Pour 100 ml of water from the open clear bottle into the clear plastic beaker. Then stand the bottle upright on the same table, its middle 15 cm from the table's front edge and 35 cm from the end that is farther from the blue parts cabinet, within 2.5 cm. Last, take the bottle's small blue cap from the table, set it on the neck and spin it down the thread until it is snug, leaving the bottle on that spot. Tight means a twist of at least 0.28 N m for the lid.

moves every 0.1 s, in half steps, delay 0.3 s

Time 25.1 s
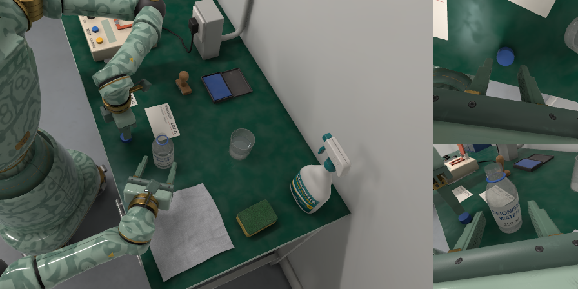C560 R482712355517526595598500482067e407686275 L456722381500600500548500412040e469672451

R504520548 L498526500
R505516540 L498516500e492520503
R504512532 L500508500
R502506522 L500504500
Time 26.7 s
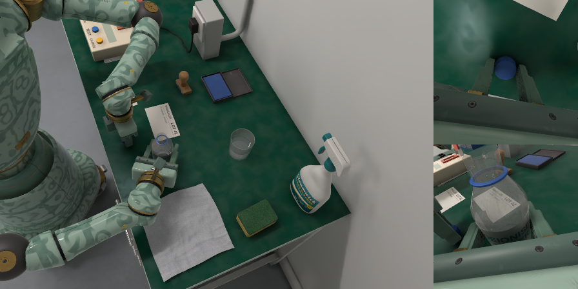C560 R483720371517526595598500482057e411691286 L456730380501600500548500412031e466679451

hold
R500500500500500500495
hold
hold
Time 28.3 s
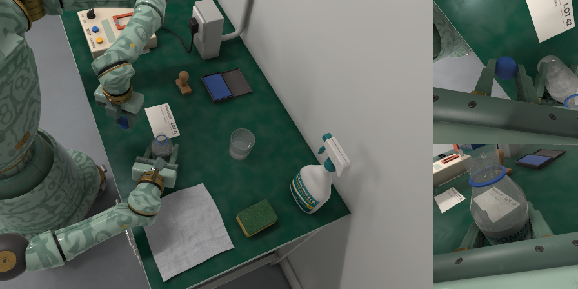C560 R483720371517526595598501482055e411691286 L459703378501600500598500482030e472652449

L537448479500418500500e497448484
L540456477500418500500
L542466475502418500500
L546472472502418500500
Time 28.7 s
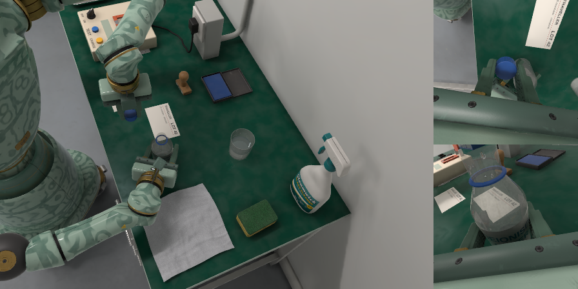C560 R483720371517526595598501482055e411691286 L465691375500600500594500534030e472641447

L548480472500418500500
L548486472500418498500
L544494475500428498500
L537498479500440500500
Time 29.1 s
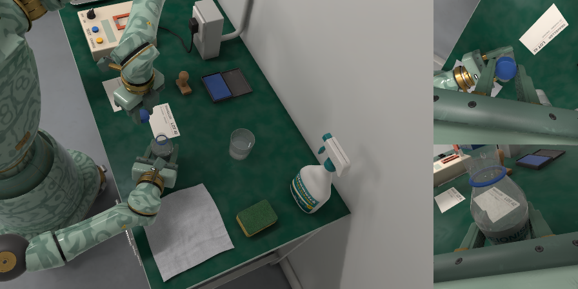C560 R483720371517526595598501482055e411691286 L476684369499600501552500586030e471629440

L527498486498456500500
L517498491500470498500
L508498495500486498500
hold
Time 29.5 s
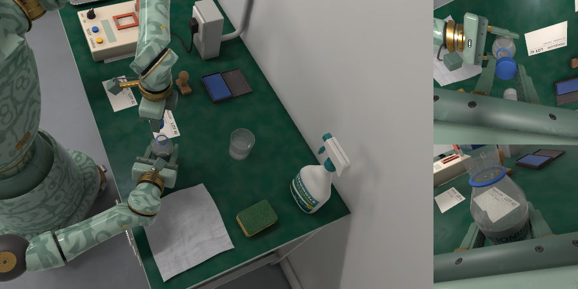C560 R483720371517526595598501482055e411691286 L483683365499600500509500600030e470625435

hold
L500500500500500500500
L500500500
hold
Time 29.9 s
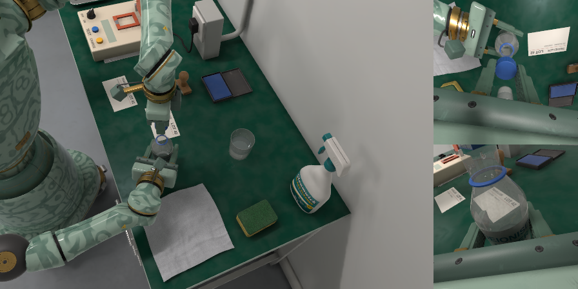C560 R483720371517526595598501482055e411691286 L485683364500600500502500600030e470625434

L498506502
L498516502
L498530502
L498538502
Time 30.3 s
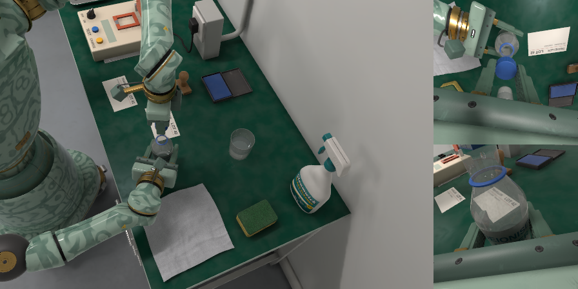C560 R483720371517526595598501482055e411691286 L485683364500600500502500600030e470625434

L496540502
L498536502
L498526502
L498514500
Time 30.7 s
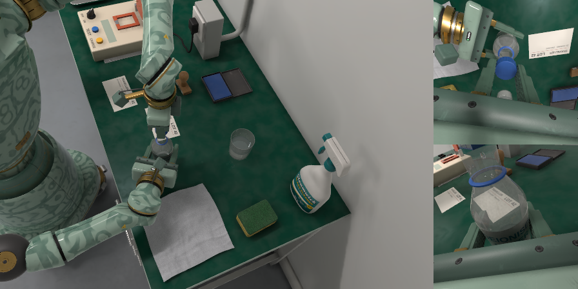C560 R483720371517526595598501482055e411691286 L484689364500600501502499600030e471628435

L500506500
hold
hold
hold
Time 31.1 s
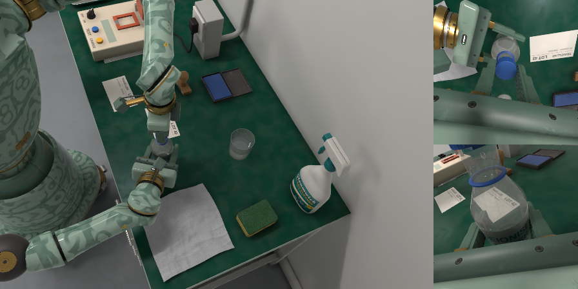C560 R483720371517526595598501482055e411691286 L484695365500600500502500600030e472631435

L498500500
hold
L498504500
L498508500
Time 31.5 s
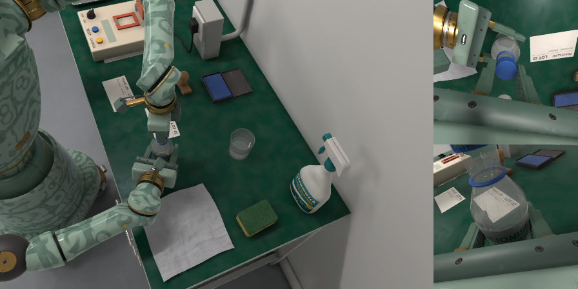C560 R483720371517526595598501482055e411691286 L484695365500600500502500600030e472631435

L498510500
L498510500
L500510500
L500510500
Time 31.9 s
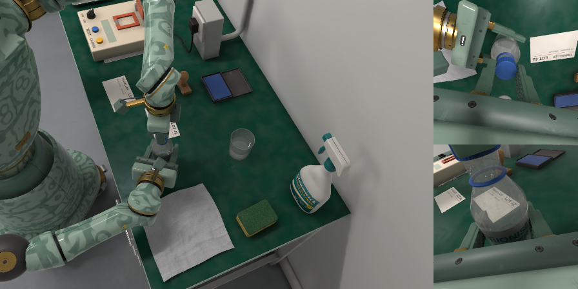C560 R483720371517526595598501482055e411691286 L484696365500600501502499600030e472632435

L500510500
L498510500
L498512500
R500500500500500500500 L500500500
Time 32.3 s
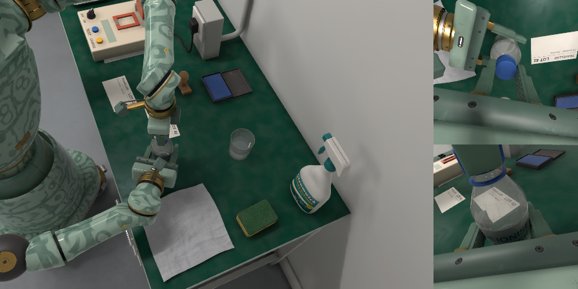C560 R484720371517526595598501482055e411691286 L484698364500600501502499600030e472633435

hold
hold
hold
hold
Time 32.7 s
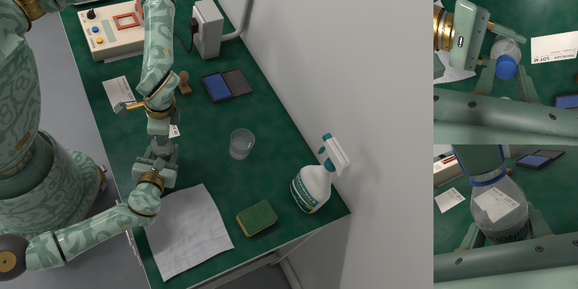C560 R484719371517526595598501482055e411691286 L484698364500600501502499600030e472633434

hold
L498500500498520502500
L498500500498542502500
L498500500498564500500
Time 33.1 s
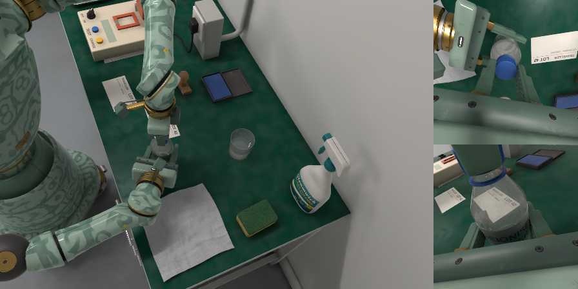C560 R484720371517526595598501482055e411691286 L484698364500600501502499600030e472633434

L498500500498582500500
L498500500498598500500
L498500500498606500500
L498500500500610500500
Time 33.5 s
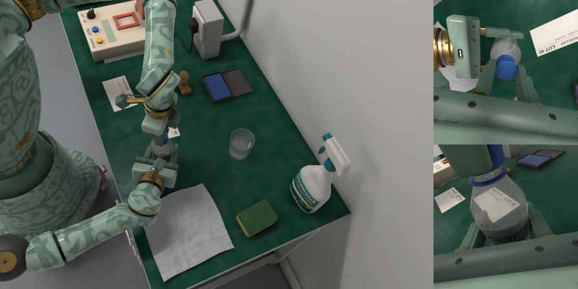C560 R483720371517526595598501482055e411691286 L484698364501600501544499590030e473637435

L498500500500610500500
L498500500500610500500
L498500500500610500500
L498498500500610500500
